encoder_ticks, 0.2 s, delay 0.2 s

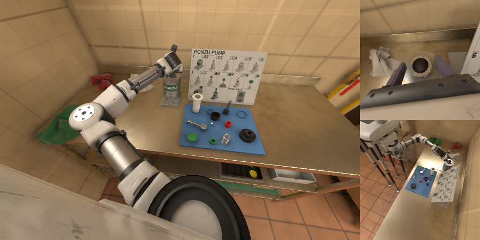R joints -71 94 82 98 -52 -63 122, 890 261 1050, 75 30 -59, 38 -93 1, 74. Torso joints 624. Base. Head 16 50. Camera 244 21 1411, 62 18 -76, 28 -96 0
1242,3122,2987,3160,1456,1328,3435,74,624,0,0,2048,2230,2616

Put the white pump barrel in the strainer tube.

1217,3132,2968,3210,1438,1312,3433,74,624,0,0,2048,2231,2615
